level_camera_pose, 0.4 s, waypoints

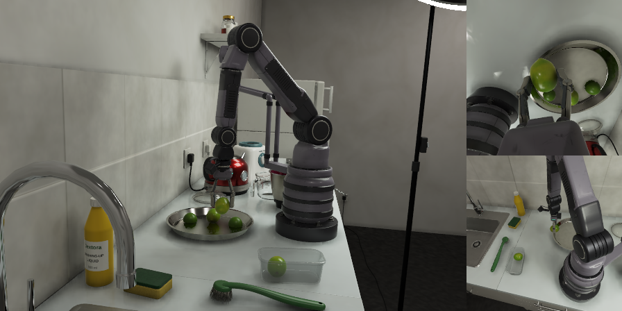R -21 332 1169, 1 100 1, -99 1 15, 44. Camera 457, 1 16 99, 100 -3 0
R495583542501600501401501515044

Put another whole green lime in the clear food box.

R514583506500600500400500509034
